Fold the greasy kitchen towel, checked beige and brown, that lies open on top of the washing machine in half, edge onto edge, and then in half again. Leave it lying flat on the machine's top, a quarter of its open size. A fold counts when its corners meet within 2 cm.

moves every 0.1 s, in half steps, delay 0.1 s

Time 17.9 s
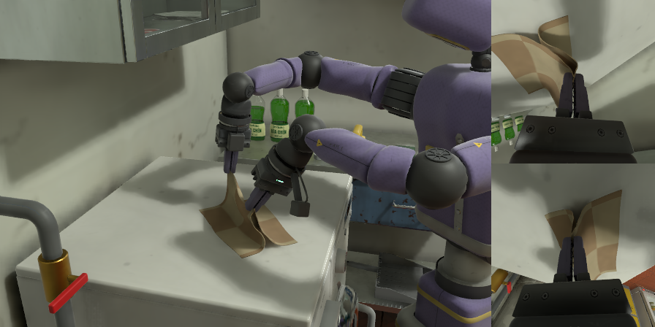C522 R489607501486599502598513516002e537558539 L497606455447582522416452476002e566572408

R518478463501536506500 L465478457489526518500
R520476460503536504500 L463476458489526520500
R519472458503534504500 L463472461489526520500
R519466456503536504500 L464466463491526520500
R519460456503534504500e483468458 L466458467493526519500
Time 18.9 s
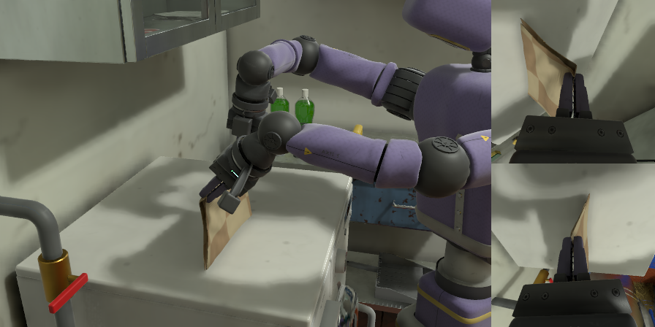C522 R496592484484598514593519468002e532548527 L481592439437569534430430513002e565567408

R504500499
hold
hold
L510498498
L512498498
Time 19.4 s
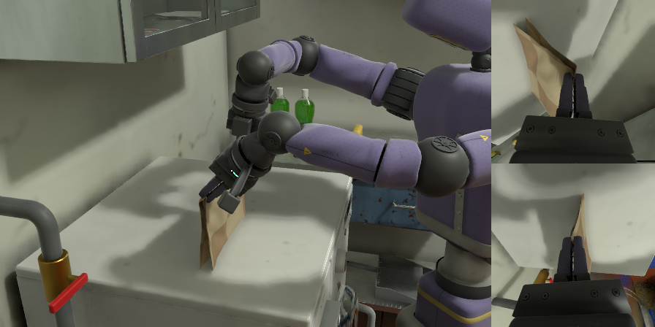C522 R496592484484598514593520469002e532548527 L481592439437569534430430513002e565567408

hold
hold
hold
hold
hold
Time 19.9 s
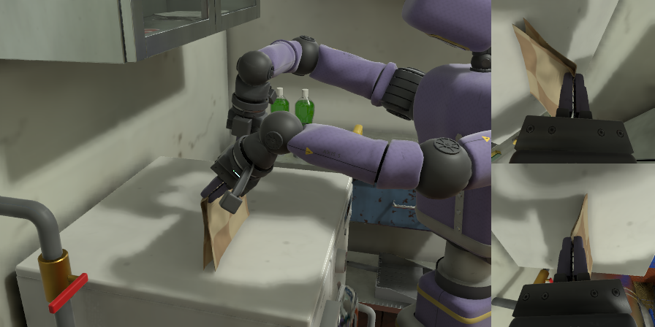C522 R496592484484598514593519469002e532548527 L481592439437569534430430513002e566568407

L506498499
hold
hold
hold
hold
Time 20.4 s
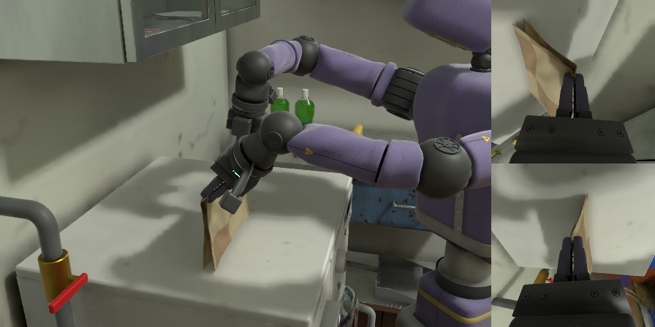C522 R496592484484598514593519469002e532548527 L481592439437569534430430513002e566568407

hold
hold
hold
hold
hold
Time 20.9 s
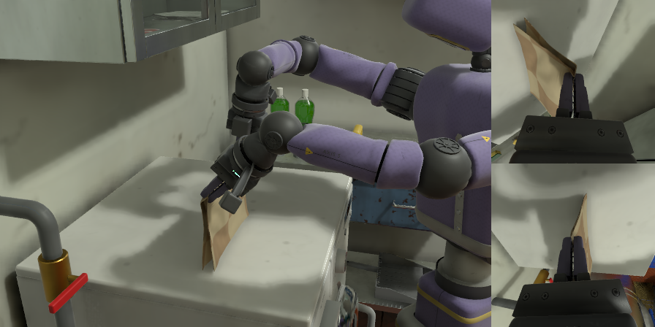C522 R496592484484598514593519469002e532548527 L481592439437569534430430513002e566568407

hold
hold
R523510494505500505500 L525512494498500500500
R542526487508500511500 L544526487498500498500
R554538483510500513500 L556538483497500496500
R556546483512500514500 L558548482495500495500e529520457
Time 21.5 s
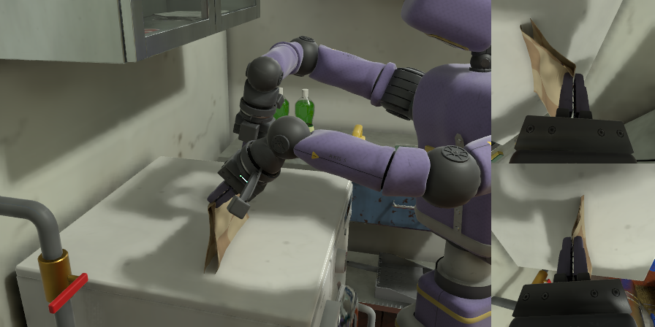C522 R501596482479596518592526470002e531549526 L487596437437570533429430513002e570571399

R558554482512500514500 L560554482495500495500
R560556482510500514500 L562556482495500497500
R562558482512500514500 L562560482495500497500
R562558482512500514500 L562560482495500495500
R558556482510500514500 L560558482495498495500
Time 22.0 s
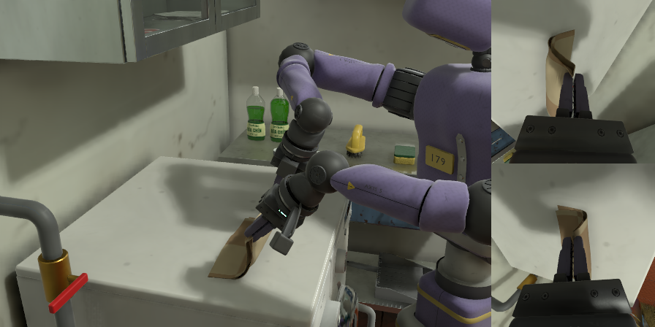C522 R517612478465589529587543474002e526553515 L502611432439574530427433516002e580578388

R556552485510502514500 L556554485495498497500
R552544485510502514500e490526414 L554548485495500497500
R548536486510500513500e497526421 L550538484497500496500
R544526487510500511500 L546528486497500496500
R539516490508500509500 L539518490497500496500
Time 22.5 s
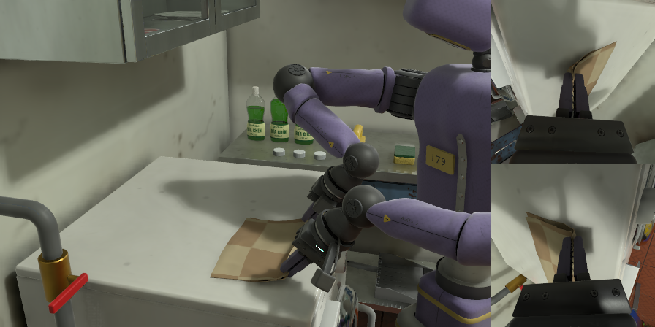C522 R529624474454581537581555479002e524559497 L515623428441576527425436517002e589583383

R524508496 L523508494
R510502500
hold
L500498502498500500500
hold
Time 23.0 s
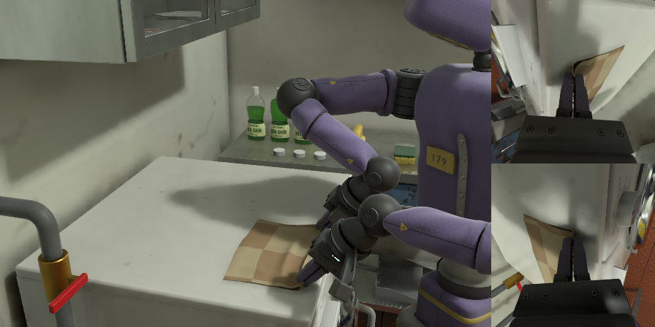C522 R535626472451578539578559481002e525563489 L520626427442578526424438518002e592584381

L502498502
hold
hold
L500498502
R501500504 L499498504
L499500504
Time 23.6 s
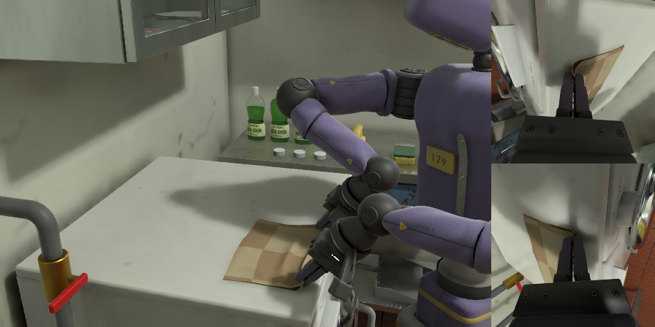C522 R534626472451578539578559481002e525563490 L520626427442578526424438518002e592584381

hold
hold
hold
R500498502500500502510 L502498502500500500513
hold
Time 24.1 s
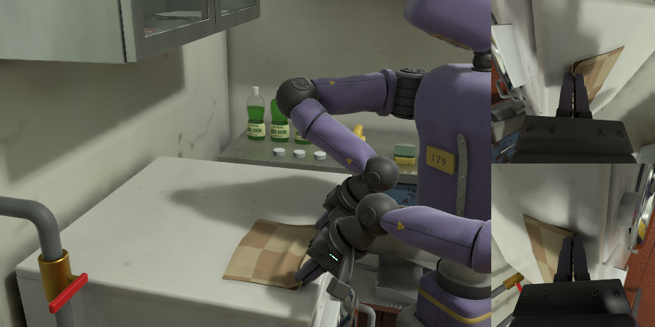C522 R534626472451578539578559481002e525563490 L520626427442578526424438518002e592584381

hold
hold
hold
hold
R508488497 L508488499
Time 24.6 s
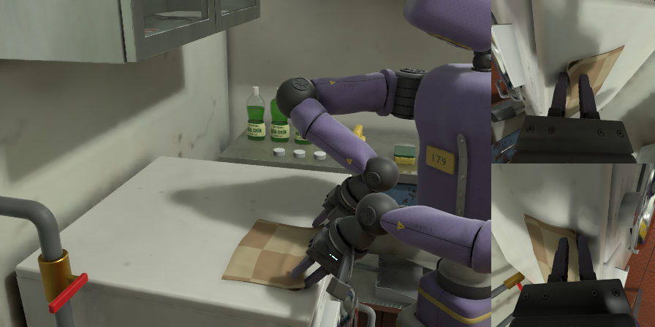C522 R534626472451577540578560481012e525563490 L520626427442578526424438518015e592584381

R518470489e507468479 L519470493
R514462484500494498504e508454485 L526460498501494496500e509488490
R493464485497482492500 L526464510503484491500e493482497
R476474490494472489509 L518474521504476487506
R470484491494466487500 L506484525506470485500
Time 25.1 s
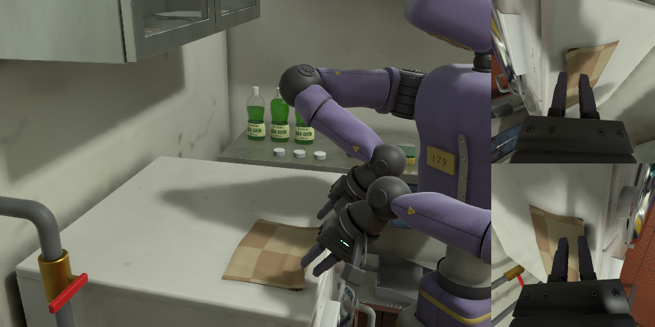C522 R535619469450579536581557485016e526555488 L524619427443579523421440513015e593581379

R468490491494466487504 L502490522506470485500
R468492489496466487500 L501492518508470485500
R469494487496464488503 L501494518508470487505
R472494488498464488500 L501494516510470486500
R472496488498466486504 L501494516510470488500
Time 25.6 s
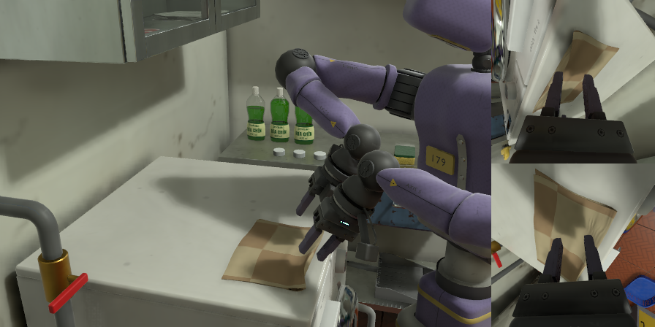C522 R526617466453587516588546510028e525551503 L525616432450586513414452486026e585580384

R472496488500466486500 L501496516510470488500
R470496491500466486500 L501498516512470488500
R472496490500466486500e506494525 L501498516514470490500
R474498490502464488500e505494515 L503498518513470492500
R474498490504464487500e502504510 L505498517513470492500
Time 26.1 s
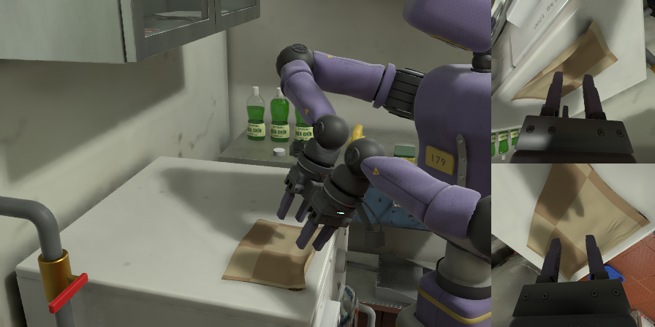C522 R517616463464593500585533542032e527550514 L524616437457590510418466453026e579581390

R474500492504466487500 L507498517515470491500
R474500492504466487500 L505498517515472493500
R474500492506464487500 L505500517515472495500
R474500492508464489500 L505502517518470497500
R474500492509464490500 L507502515518470497500
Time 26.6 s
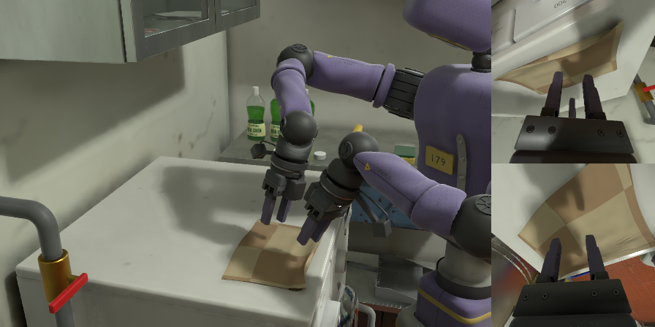C522 R509616460478597495570519569032e527552515 L525616442460591511434480428026e577584394

R477502494508464489500 L507502517516470497500
R477504494509466490500 L505504517516470499500
R477506496511466490500 L505504517516470499500
R477506496511464492500 L507506517516470501500
R477506496511464492500 L507508517517470503500
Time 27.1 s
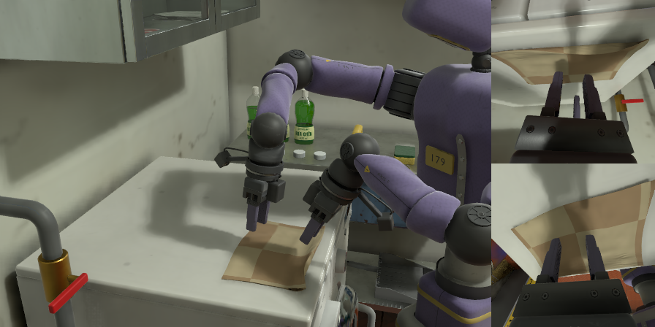C522 R501618459490599499545506589032e525555509 L525617447458590513457493410026e577588397

R485504496509474494500 L506504513512478502500
R495502497 L505500505506490501500
hold
L502500500
R504498501500498500500
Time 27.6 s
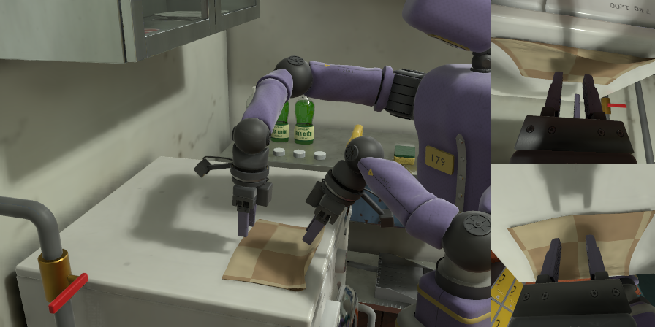C522 R498619458493600502531500595032e524556506 L526618449455588514470500405026e577591398

hold
hold
hold
hold
R504496497 L506498497
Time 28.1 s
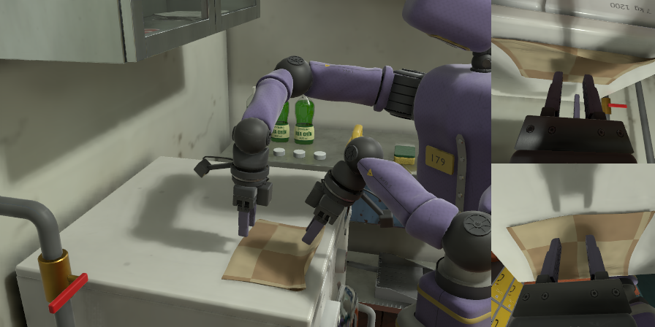C522 R498619458493600502530500595032e524556506 L526618449455588514470500405026e577591398

hold
hold
hold
R510518511500500498500 L506516511500498500500
R515536518499498494500e499514506 L507534519
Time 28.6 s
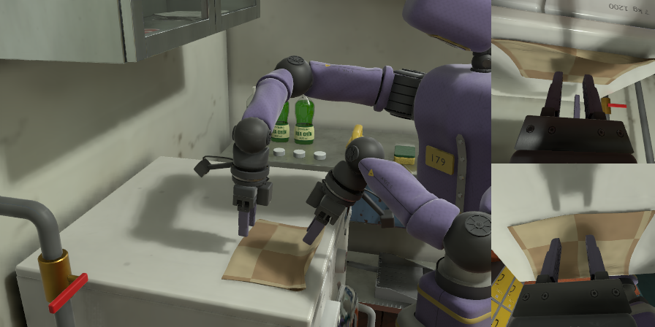C522 R498619458493600502530500595032e524557507 L526619449455588514470500405026e577592398

R512538514 L505538517500498502500
R507530505498500498500 L504530510
R504524501 L500524502
R504516499500500500500 L500518498
R504508499 L500508500
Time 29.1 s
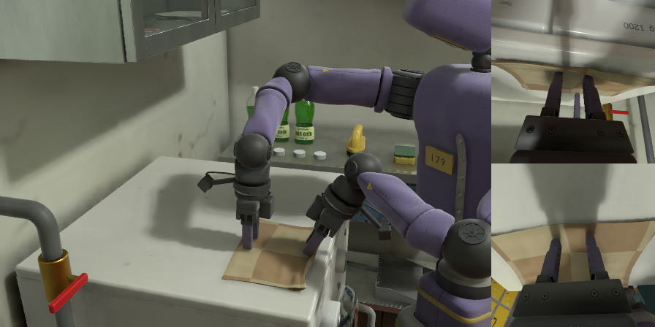C522 R499628461496600501529500596032e524560507 L526628453454588514471500404026e579596400

L502504500
hold
hold
R502502500500500500490 L502504500500500498490
hold
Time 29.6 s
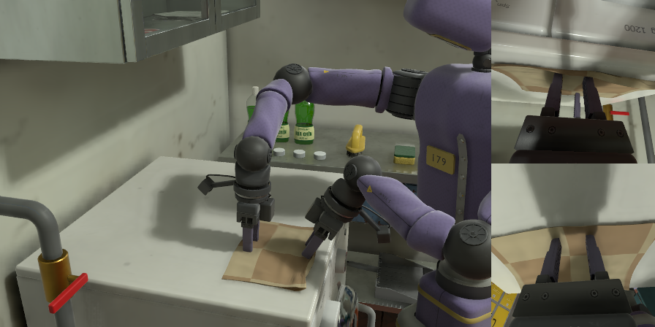C522 R500629461496600501529500596032e524560507 L526628453454588514471500404026e579596401

hold
hold
R504502499500500500497
hold
R504502501500500500490 L502504500500498500492
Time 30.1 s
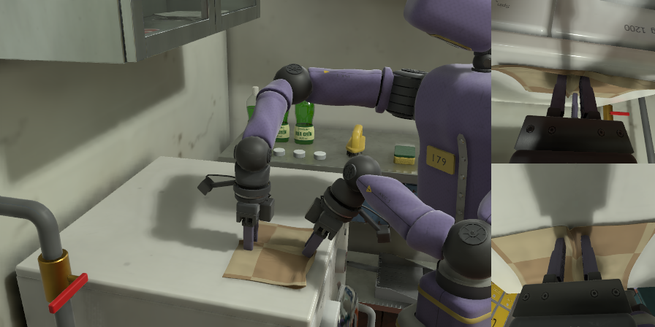C522 R500629460496600501529500596020e524560507 L526628453455588514471500404017e578596401

hold
hold
hold
R502502502500500500495 L504504499500500500495
R502502500500500500495
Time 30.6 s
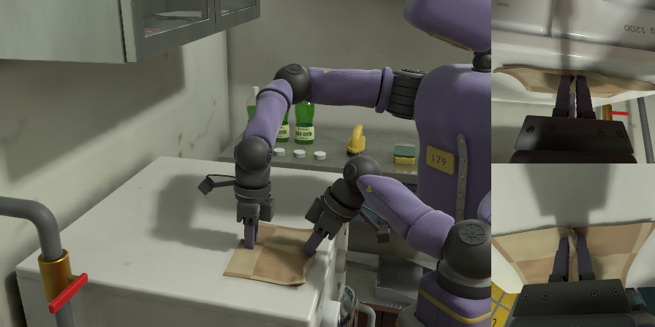C522 R500629460496600501529500596005e524560507 L526628453454588513472500404002e578596401

L502504500500500498500
hold
R502504502
hold
hold
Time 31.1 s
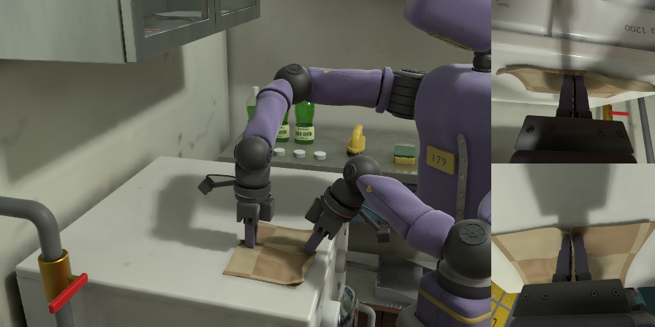C522 R500629460496600501529500596004e524560507 L526628453454588514472500404002e578596401

hold
hold
hold
hold
hold
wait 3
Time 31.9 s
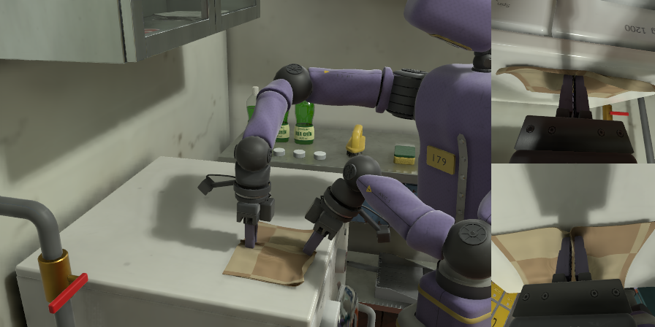C522 R500629460496600501529500596004e524560507 L526628453454588514472500404002e578596401

hold
hold
hold
hold
hold
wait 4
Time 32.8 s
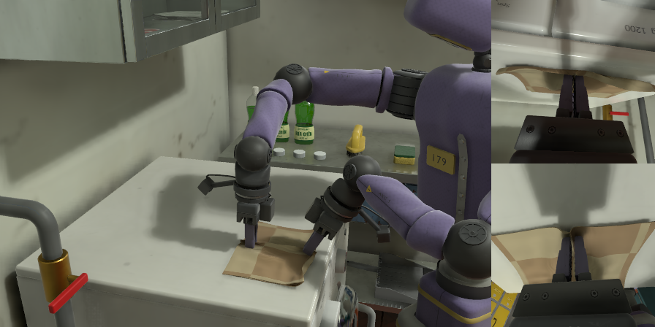C522 R500629460496600501529500596004e524560507 L526628453454588514472500404002e578596401

hold
hold
hold
hold
hold
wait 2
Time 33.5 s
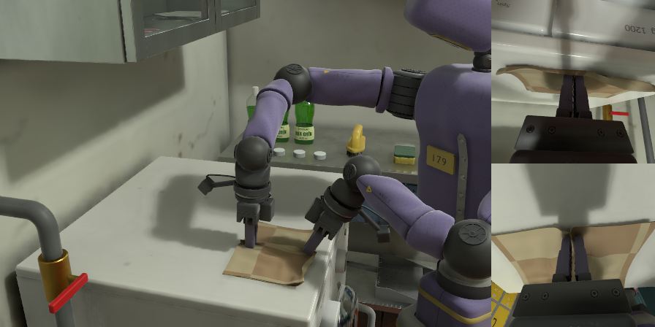C522 R500629460496600501529500596004e524560507 L526628453454588514472500404002e578596401

hold
hold
hold
hold
hold
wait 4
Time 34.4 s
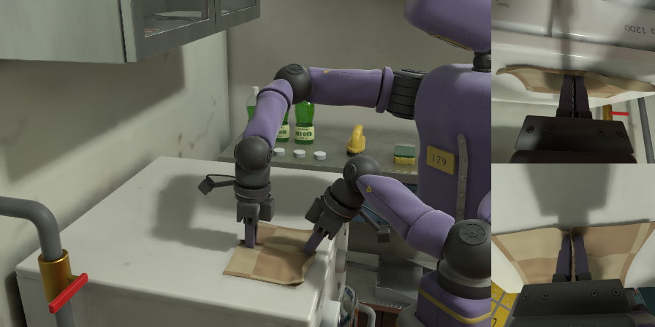C522 R500629460496600501529500596004e524560507 L526628453454588514472500404002e578596401

hold
hold
hold
hold
hold
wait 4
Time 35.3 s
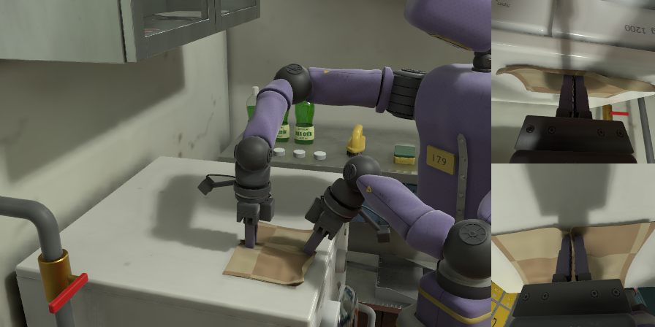C522 R500629460496600501529500596004e524560507 L526628453454588514472500404002e578596401

hold
R503492506502500500500 L503494504
R505472515 L504474513502500500500e488484504
R509458531504498499500 L507458531504502499500
R514456548506496501500 L512456551506502499500
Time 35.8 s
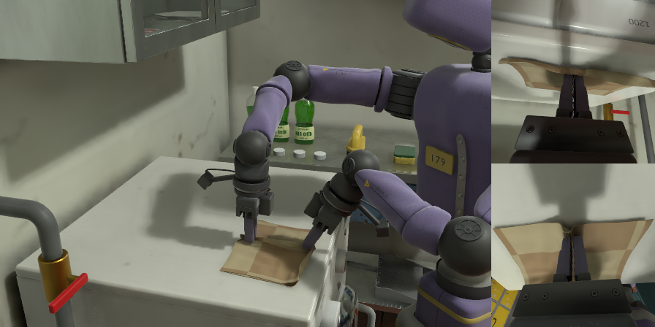C522 R500625463497600502529499596003e524559509 L526624455455588514471501404002e577594401

R514462563508496501500 L515460564510502500500
R514464573510498498500 L516464574512500500500
R515464581512496498500 L515464579512500500500
R516462585514496500500 L516462585512502500500
R516460585514496500500 L516462585512502500500
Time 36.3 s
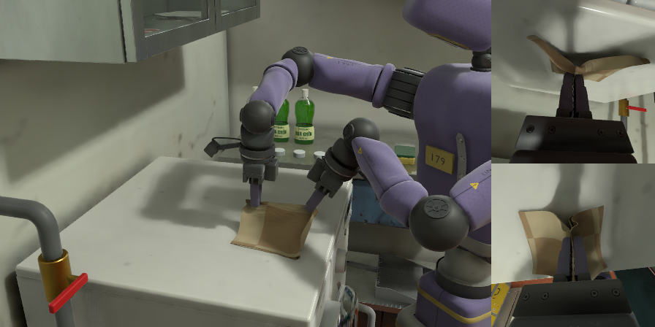C522 R503614484497599511525490596003e531554527 L529613477456586524470511405002e569591416

R518460582512496498500e531494552 L516460583512502500500
R516456574510496498500 L514454573512502500500
R512448559510498500500 L512448559510502500500e481460542
R508456539508498499500 L510458537e484456523
R507478515 L507480515e491476510
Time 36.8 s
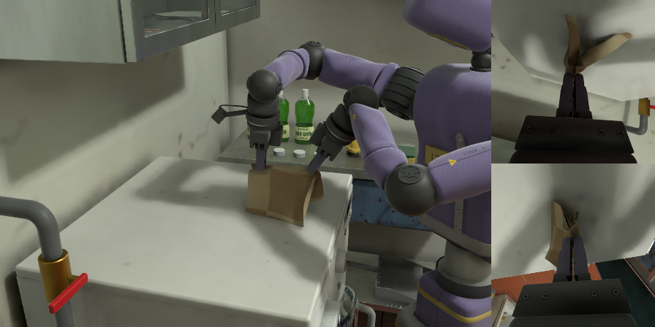C522 R506602502497598518522483596003e539553540 L532601495456584531469519407002e564583429

R504494501502500500500
L502498498502500500500
L504498497
hold
hold
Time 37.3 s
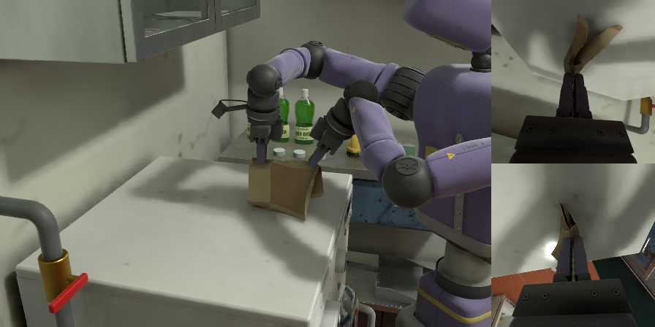C522 R506601502497598519522482596003e539553540 L532601495456584532469520407002e564583429

hold
hold
hold
hold
hold
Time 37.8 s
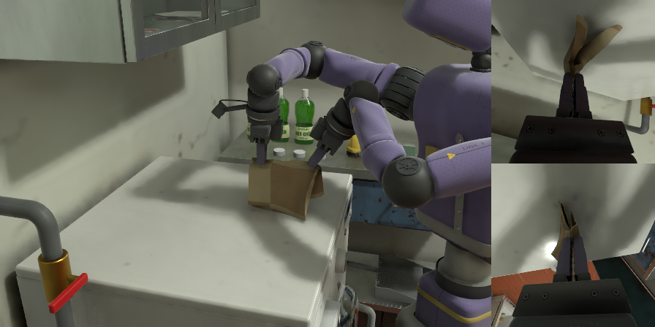C522 R506601502497598519522482596003e539553540 L532601495456584532469520407002e564583429

hold
R502508498 L501526496
R501518492502500502500 L501548492502502500500
R498518478508500501500 L498534478506502499500
R494510463510500500500 L494506464510502498500
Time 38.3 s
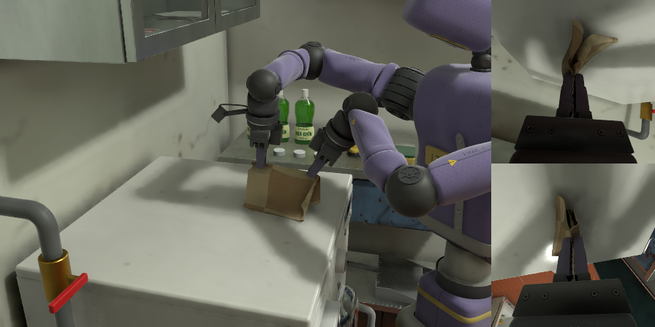C522 R506605500497598522522479595003e536553537 L532607493457584534469522408002e565587426

R492504453514500502500 L492486453514502498500
R492500449514498502500 L492478449514502498500
R491494445514498502500 L489482447514504498500
R489492445517500503500 L489490445515504495500
R489500443519500503500e477492409 L489500443515504495500
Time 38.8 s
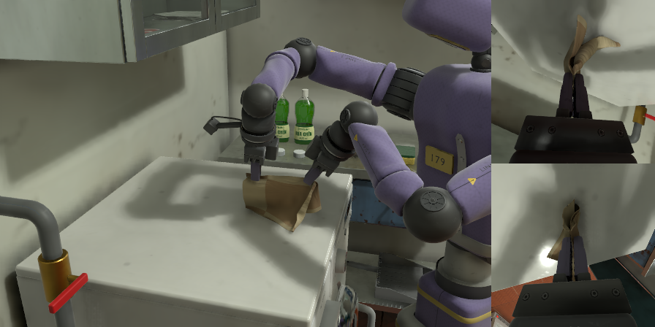C522 R502605487496594534522467592003e530549523 L529604480460580545467533412002e568589415

R488512439518498501500e482500404 L488512441516504497500
R488526441517498503500 L488526441516502497500
R489538445517500503500 L489538443516502497500
R492548449514500502500 L490548449514502498500
R493554455512498502500 L493554455512502498500
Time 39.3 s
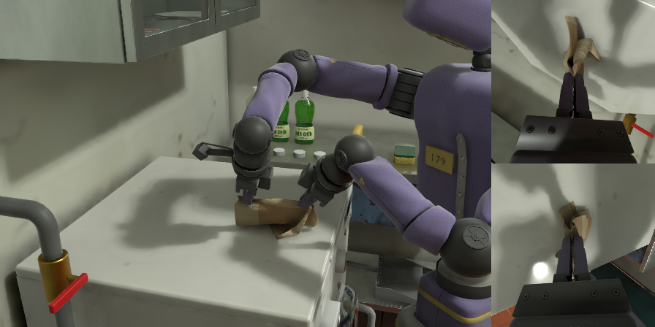C522 R498613470494586551522451584003e525554493 L524612463464573559466548419002e580597400

R494556463511498502500 L494556461510502498500
R495554468511500502500 L494554464508502499500
R493542471511500502500 L495542468508502499500
R496528476509498503500 L498528474508502499500
R500512488 L499514484
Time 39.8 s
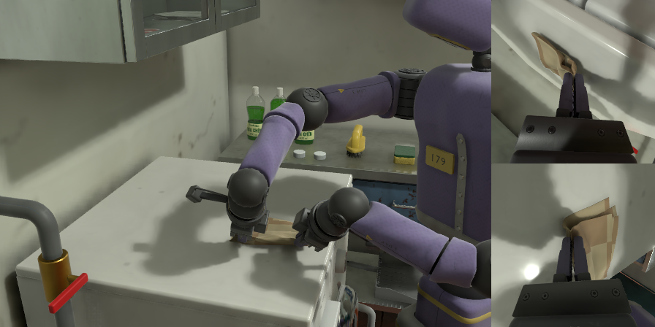C522 R496625461493580559522443579003e528565478 L522624455467568565465555424002e586602398

R502502500
hold
hold
hold
hold
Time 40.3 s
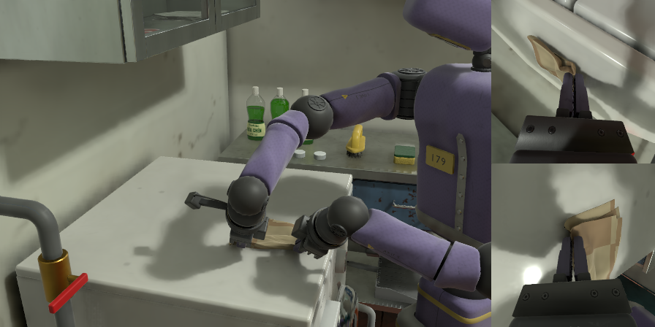C522 R495626460492580560522443579003e530568475 L522626453467568566465556425002e587602397

R505498505
R505498507 L503498504
hold
hold
hold
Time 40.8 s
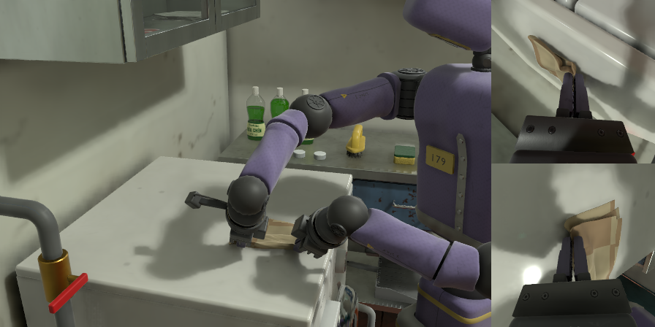C522 R495626460492580560522443579003e530568475 L522626454467568566465556425002e587602397

R499476508490502504500 L497478507490498504500
R492456515481504507500 L492460511481494507500
R487446522475504510500e481446560 L486452516475494510500
R484442523471504511500e488446561 L481448517471494511500e475482510
R479440522471502511500 L477448518469492509500e449452523
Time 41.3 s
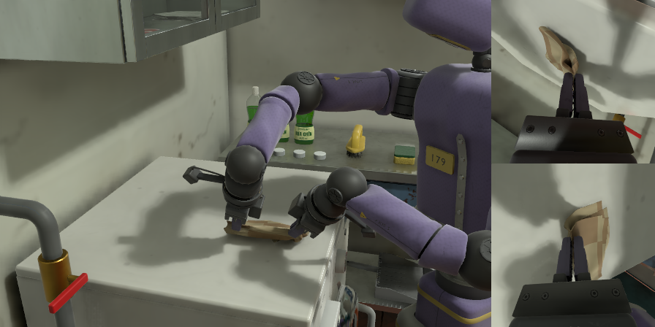C522 R492616464488589545528460587003e526556489 L518616456459575552465539415002e580597400

R475442522472502513500 L471448519467492509500
R469444523474502514500 L466452518467494511500
R465446524476502514500 L464454518469496511500
R465450522476502512500 L462456516469496511500
R465454520478502512500 L462462514469496511500
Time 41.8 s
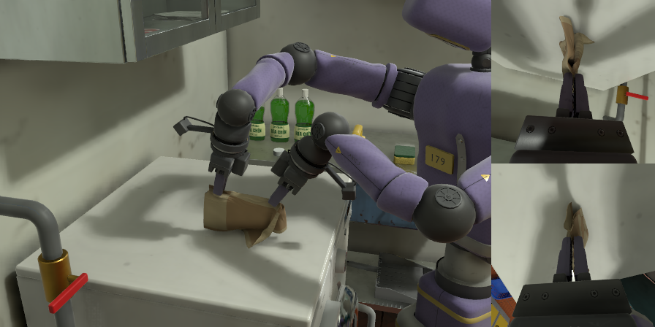C522 R482601470477595522533486594003e526548505 L508603462450583525468509406002e567582410

R463458520482500513500 L460466515473496510500
R466464518484500511500 L463472512477496510500
R479478509 L479482508485498507500
R496492503498500502500
R504498499500500502500
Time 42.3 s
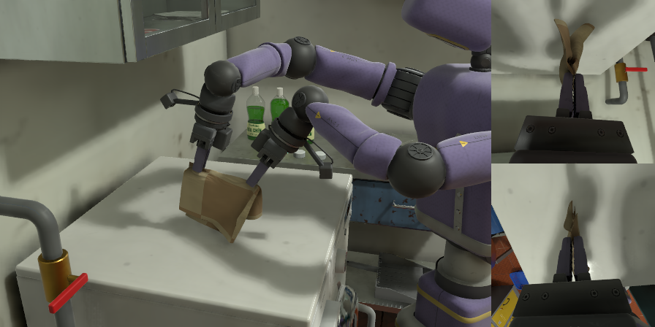C522 R475594474471595510534500594003e527547511 L500598465444582509470490405002e563573420

R506498499
hold
hold
hold
R504500497
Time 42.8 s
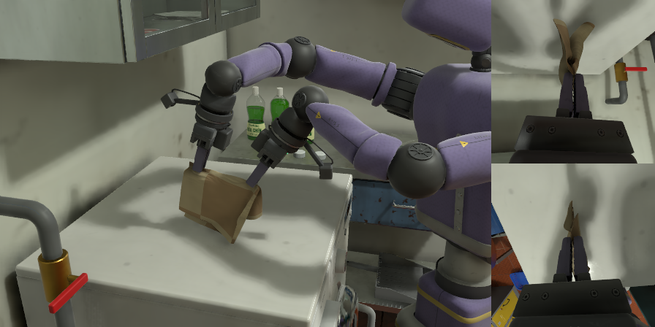C522 R475594474471595511534500594003e527547511 L500598465444582509470490405002e563573419

R505500495 L506498497
hold
hold
hold
hold
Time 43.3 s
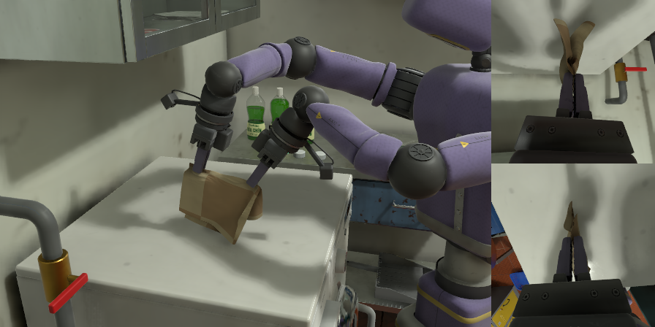C522 R475594473471595511534500594003e527547510 L500598464444582509470490405002e563573419

hold
hold
hold
hold
hold
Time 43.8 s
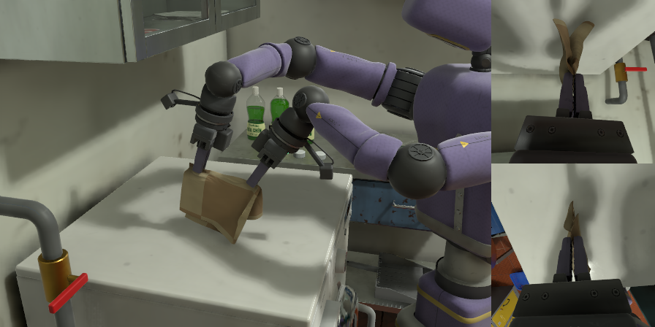C522 R475594473471595511534500594003e527547510 L500598464444582509470490405002e563573419

hold
hold
hold
hold
hold
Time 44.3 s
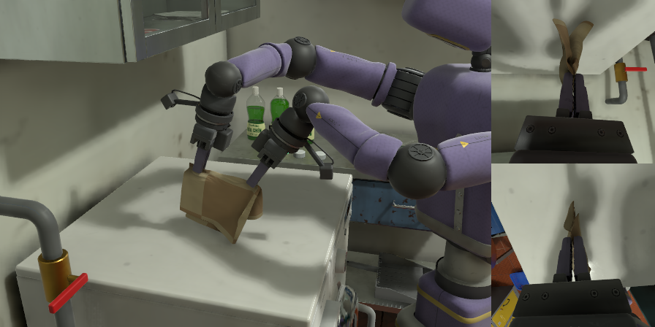C522 R475594473471595511534500594003e527547510 L500598464444582509470490405002e563573419

R510502498501500504500 L508512499503500504500
R518504499504500510500 L514526498505502507500
R522504498504500512500 L516532499511504508500
R522504498504500512500 L516532499517504505500
R518504499504500510500 L512524500524508498500
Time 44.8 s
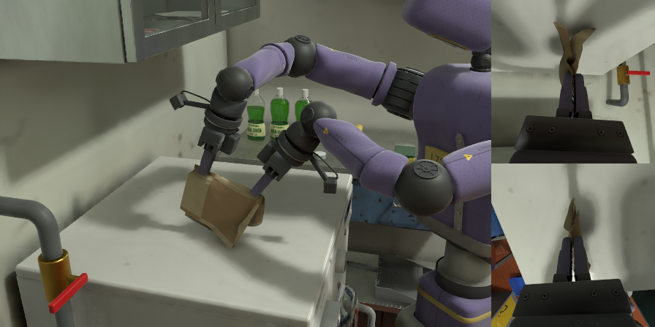C522 R478595473463592513534500594003e528546513 L502604464440578517468497405002e565581414

R516504501503500508500e502494500 L508514501532512495500
R514502502503500506500 L508510501533512493500
R512502500501500504500 L510510498531512493500
R516506497500500502500 L512516498525508494500
R519510495 L514522498515506495500
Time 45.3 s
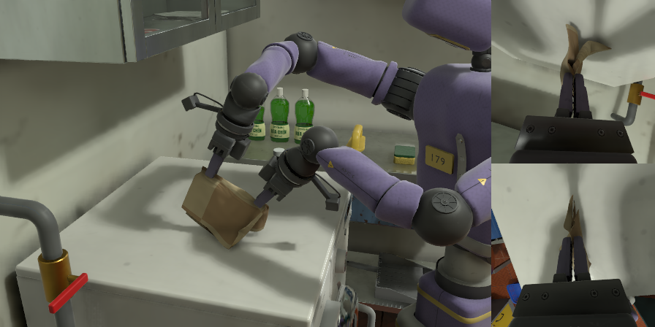C522 R481597473459590514533500594003e528545515 L504609464448573544460525412002e570589408

R521516491 L517526493
R520520487 L518526487500500500500
R518520485 L515524483498498500500
R518518485 L516522485496498501500
R513510490 L511512492
